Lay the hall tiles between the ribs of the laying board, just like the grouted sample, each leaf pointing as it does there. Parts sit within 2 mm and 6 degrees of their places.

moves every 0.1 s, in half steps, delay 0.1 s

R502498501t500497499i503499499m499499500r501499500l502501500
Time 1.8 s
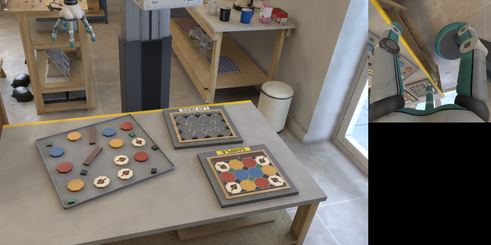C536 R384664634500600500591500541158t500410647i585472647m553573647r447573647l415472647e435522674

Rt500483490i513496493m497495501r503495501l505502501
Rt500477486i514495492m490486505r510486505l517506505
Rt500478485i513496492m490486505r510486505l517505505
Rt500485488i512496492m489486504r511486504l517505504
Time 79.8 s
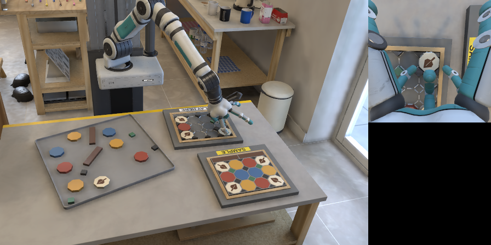C536 R554729564540591511445533424104t500381627i611464630m523533647r512483593l461487647e468620621

R396496463500476500500
R386496460500474500500
R382498459502476501500
R382498459500476503500
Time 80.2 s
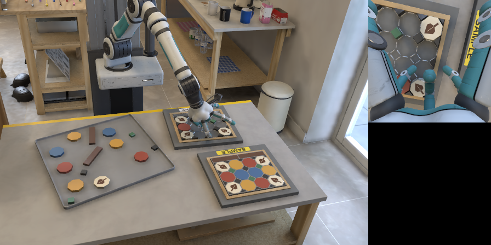C536 R530729555538591518460534415104t500381627i611464630m524533646r512483593l461487647e459618616

R385500458500476503500
R385498458499476502500
R382500459499478502500
R386502460502480501500
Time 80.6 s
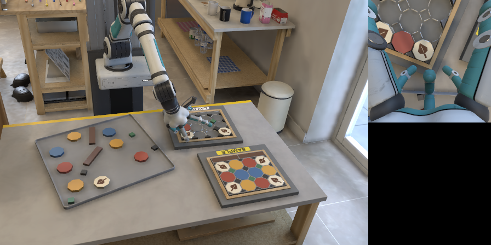C536 R504729546534591524476533409104t500381627i611464630m524533646r512483593l461487647e449618611

R395506462502480501500
R413512468499484502500
R431520478499488502500
R454520486499492502500
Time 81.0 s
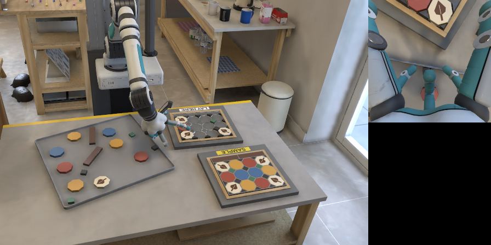C536 R486731539530591528486533407104t500381627i611464630m524533646r512483593l461487647e444620606

R475516493
R490508497
R496500499500498500500
hold
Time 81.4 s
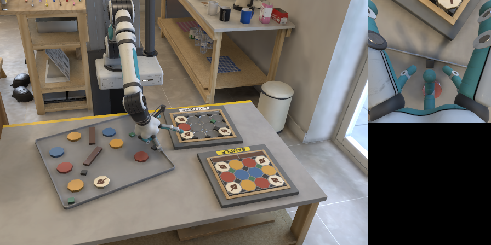C536 R481735537529591529489533406104t500381627i611464630m524533646r512483593l461487647e442623603

hold
Rm495493501l509503501
Rm496494502l507502502
Rm496494502l507502502
Rm496494501l508503501
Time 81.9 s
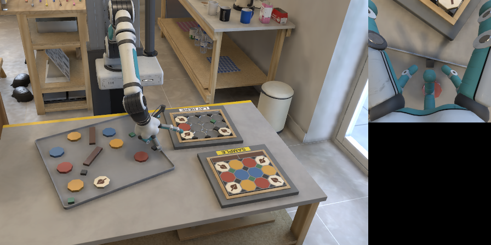C536 R481735537529591529489533406101t500381627i611464630m521530647r512483593l466489648e442623603

Rm495492500l509503499
Rm494491499l510504498
Rm494492498l509503498
hold
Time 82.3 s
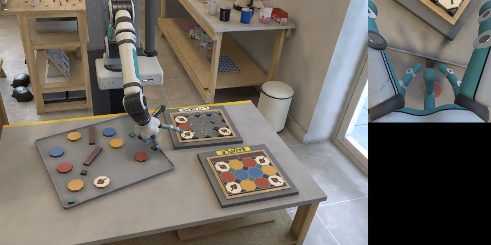C536 R481735537529591529489533406095t500381627i611464630m516522648r512483593l475492648e442623603

hold
R497506500
R497512500
R497514500m500499500
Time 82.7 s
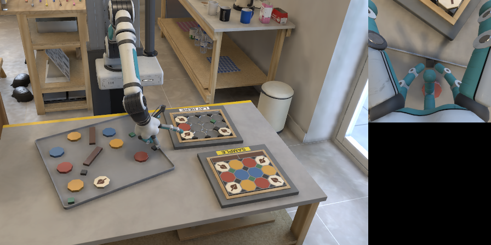C536 R481735537529591529489533406091t500381627i611464630m512517647r512483593l481494647e442623603

R499512502
R499506502
hold
hold
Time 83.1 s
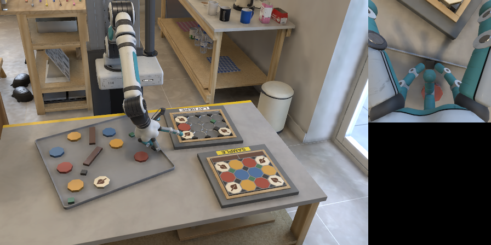C536 R481738537529591529489533406090t500381627i611464630m512516647r512483593l481494647e443624602

Rm498497500l504501500
hold
Rm498497500
Rm498497500l504501500
Rm498497500
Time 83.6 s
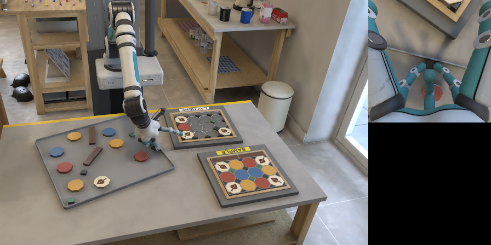C536 R481738537529591529489533406088t500381627i611464630m510514647r512483593l484495647e442624602

Rm498497500l504501500
Rm498497500
Rm498497500l503501500
Rm498497500l503501500
Rm497498500l503502500
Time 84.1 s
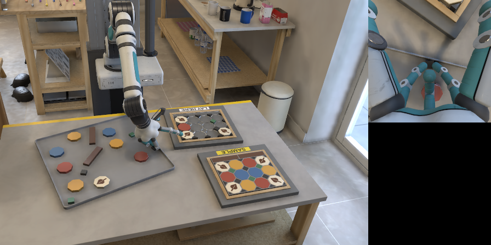C536 R481738537529591529489533406086t500381627i611464630m508511648r512483593l487495648e442624602

hold
Rm495497498l505504498
R499498502m494495497l507505497
R499486502m493495496l507505496
R502470504l506505497
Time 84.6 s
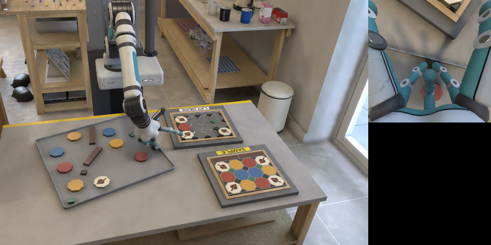C536 R481738537529591529489533406085t500381627i611464630m508511649r512483593l488496649e442624602

R516460518500498500500
R537460537500496500500
R562466557500494500500
R579474571500492500500
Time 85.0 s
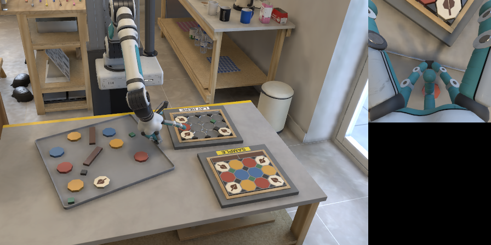C536 R487730543528591529491533406085t500381627i611464630m507511649r512483593l487497649e445618609

R588484579500490500500
R588492581500488500500
R588496581501488498500
R587496580501488498500
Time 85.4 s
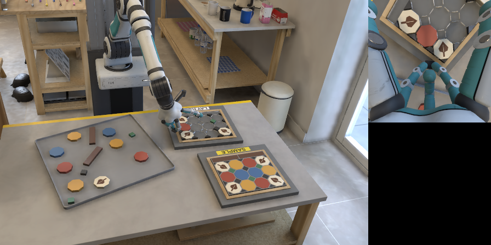C536 R505727558526592531497532405085t500381627i611464630m507511649r512483593l487497649e450615616

R585500576500490500500
R579502574501490498500
R565504563501492498500
R549506547501494498500
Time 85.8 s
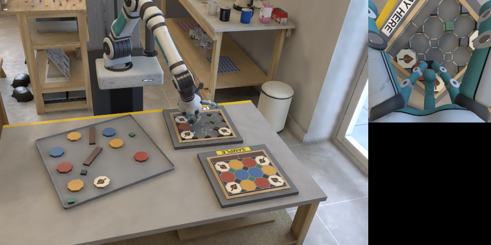C536 R524727575523592533505533406085t500381627i611464630m507511649r512483593l487497649e458614623

R532506531501496498500
R517504517
R507504508
R500506503
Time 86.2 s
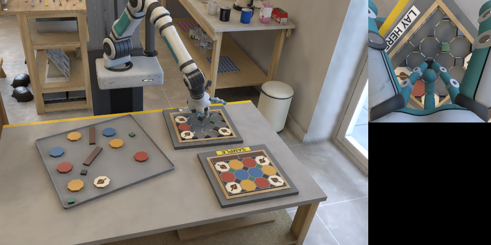C536 R532729583522591534508533406085t500381627i611464630m507511649r512483593l487497649e462614624

hold
hold
hold
hold
hold
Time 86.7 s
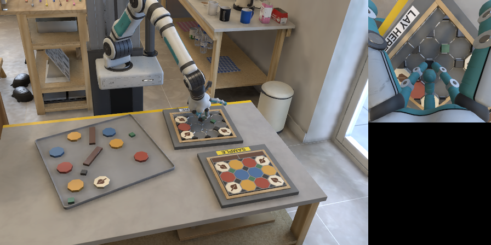C536 R532730583522591534508533406085t500381627i611464630m507511649r512483593l487497649e462615624

hold
R498502499507498501500
R498506496516498500500
R498510496513500500500
R496512499
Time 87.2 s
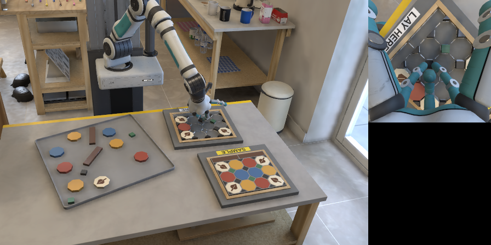C536 R532731582522589541509540409085t500381627i611464630m507511649r512483593l487497649e464617621

R496512502
R499508502
hold
hold
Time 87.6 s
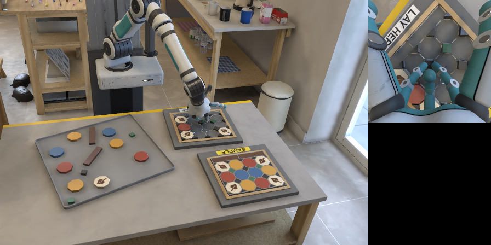C536 R532734582522588541509541409085t500381627i611464630m507511649r512483593l487497649e465619619

R497498500
hold
Rm502503501l497499501
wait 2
Rm502503500l497499500
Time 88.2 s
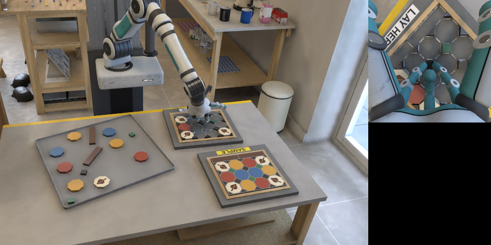C536 R532734582522588541509540409087t500381627i611464630m508512649r512483593l485496650e465619619

Rm503503500l497498500
R499498502l497498500
Rm503503500l497498500
Rm502503500l497499500
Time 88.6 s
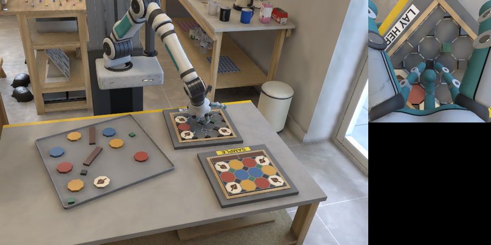C536 R532734582522588541509540409089t500381627i611464630m511516649r512483593l482494650e465619619

Rm502503500l496499500
Rm502502500
Rm501501499l496499500
Rm500500499l498499500
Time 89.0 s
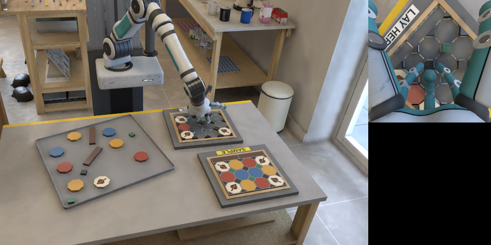C536 R532734582522588541509540409091t500381627i611464630m513518649r512483593l479493650e465619619

Rm499499499l499499499
R499496502m499499499
R499484502m499499499l501500499
R494472498500502500500l502501499
R478476482500512500500l502501498
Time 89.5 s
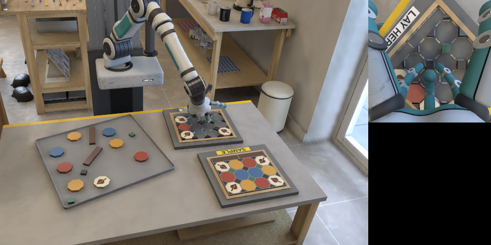C536 R532732582522588541509540409090t500381627i611464630m512517647r512483593l478493649e464618620

R458486463500524500500
R435492440498536499500l502501499
R418494424497548500500
R410496417499554502500l501500500
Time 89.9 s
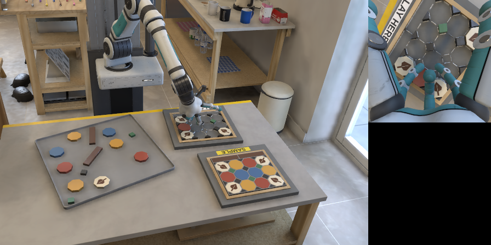C536 R522729571531589535488540409090t500381627i611464630m512517647r512483593l480494647e458615619

R410496414497554500500
R410498414497554500500
R410498414499554502500
R410500414497554503500
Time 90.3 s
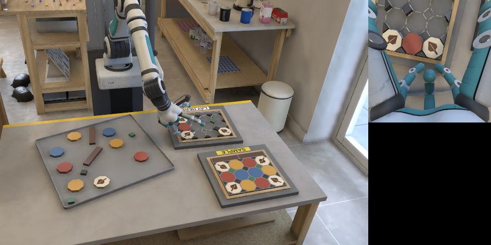C536 R502729551542589519452539422090t500381627i611464630m512517647r512483593l481494647e447613617

R411498413497552503500
R411498413497550503500
R410498414497552500500
R410498414497550500500
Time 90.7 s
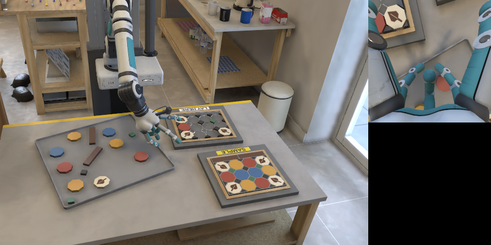C536 R480729529545589498422538451090t500381627i611464630m512517647r512483593l481494647e437614612

R411498413497548503500
R414498413499548504500
R413498414497548503500
R413498414497546503500
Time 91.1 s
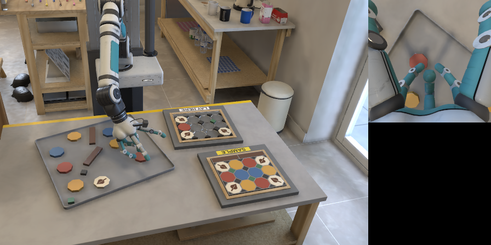C536 R463729511540590484409537479090t500381627i611464630m512517647r512483593l481494647e432617608

R414498413499546502500
R414498413499546502500
R412498411499544504500
R412498411499542504500
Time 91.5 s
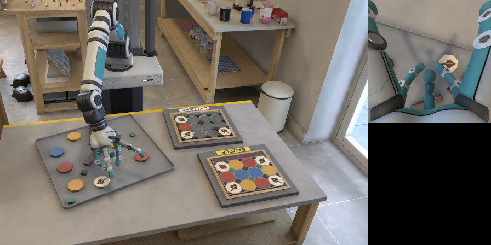C536 R443729491531591471407535512090t500381627i611464630m512517647r512483593l481494647e426624601

R415500411499542502500
R417502415499540502500
R423504420499538504500
R436512433499530504500
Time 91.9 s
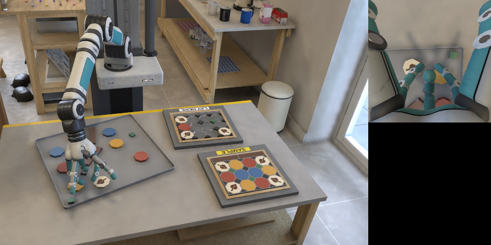C536 R423730471519591464415534540090t500381627i611464630m512517647r512483593l481494647e421636591

R452520448499522502500
R468520466499516502500
R483514483499508502500
R494506495499504502500
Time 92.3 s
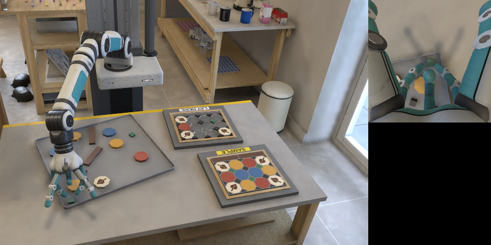C536 R413734460512591462422533553090t500381627i611464630m512517647r512483593l481494647e417651583

hold
hold
R502498501
R502500501
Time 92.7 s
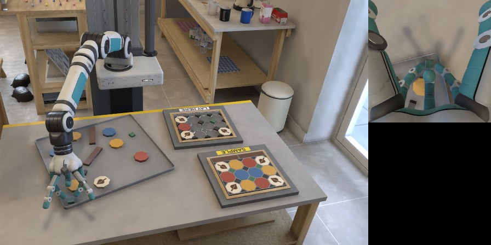C536 R413735460512591461423533554090t500381627i611464630m512517647r512483593l481494647e417651583

R503504503500502500500
R505510504500506500500
R505512504
R502512501
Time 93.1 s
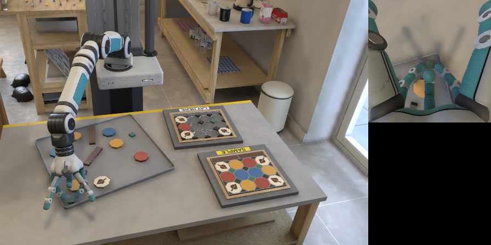C536 R414737460511591461424533556090t500381627i611464630m512517647r512483593l481494647e418651582

R499508502
hold
hold
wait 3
R502496504
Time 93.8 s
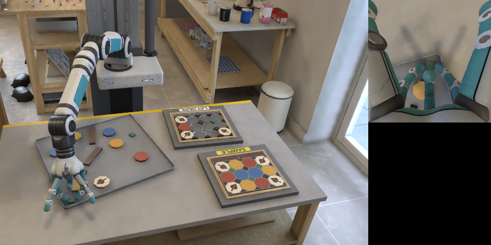C536 R414738460511591461424533556090t500381627i611464630m512517647r512483593l481494647e418652582

hold
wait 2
Rm498497500l503501500
hold
Rm498497500l503501500
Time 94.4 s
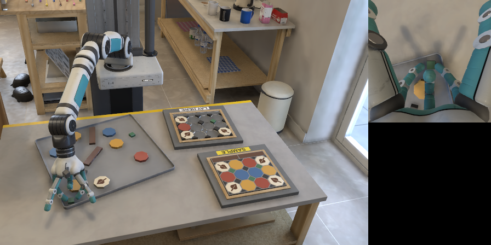C536 R414738461511591461424533556090t500381627i611464630m512516647r512483593l481494647e418651582

Rm498497500l503501500
Rm498497500l503501500
Rm498497500l503501500
Rm498497500l503501500
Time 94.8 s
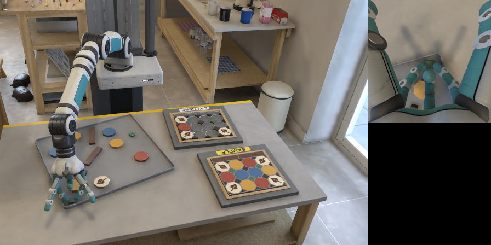C536 R414738461511591461424533556087t500381627i611464630m509513647r512483593l485495647e418651582

Rm498497500l503501500
Rm498497499l504501499
Rm497497499l504502499
Rm496496498l504502499
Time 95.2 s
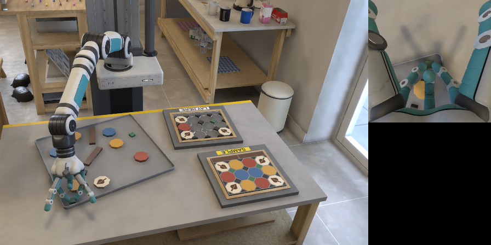C536 R414738461511591461424533556085t500381627i611464630m508510648r512483593l487495648e418651582

Rl504503499
R500496500m495495497l505504498
R500484500m494494496l507505496
R503472505l507505496
